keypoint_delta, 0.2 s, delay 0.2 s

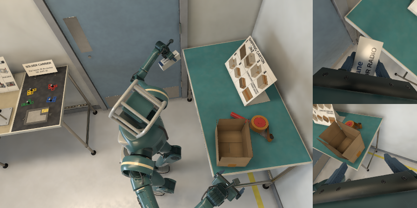R 245 1187 258, 53 71 46, 66 -1 -75, 110. L -18 1325 1232, 39 88 26, 56 0 -83, 52. Base. Camera 1468, -10 85 52, 99 11 0

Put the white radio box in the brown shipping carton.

R500500500 L501498500493501507504501491 B513467532
